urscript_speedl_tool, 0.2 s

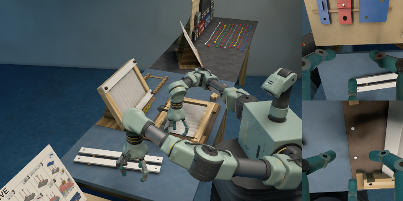R 122 981 1384, 1 100 -3, 83 1 55, 67, tips 0 -42 146, 36 21 146, -35 21 146. L -60 856 952, 0 100 0, -99 0 -12, 68, tips 0 42 147, 37 -21 146, -36 -21 146. Base. Camera 1886, 0 50 87, 100 0 0

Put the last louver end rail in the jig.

speedl(in_tool([0.111, 0.204, 0.002, 0.02, 0.04, 0.41]), a=5) # right
rq_move(134) # right
set_thumb([0.000, 0.000, 0.000]) # right
set_index([0.000, 0.000, 0.000]) # right
set_middle([0.000, 0.000, 0.000]) # right
speedl(in_tool([-0.004, -0.004, -0.003, 0.00, 0.00, 0.00]), a=5) # left
rq_move(132) # left
set_thumb([0.000, 0.000, 0.000]) # left
set_index([0.000, 0.000, 0.000]) # left
set_middle([0.000, 0.000, 0.000]) # left
set_base([0.000, 0.000, 0.00])
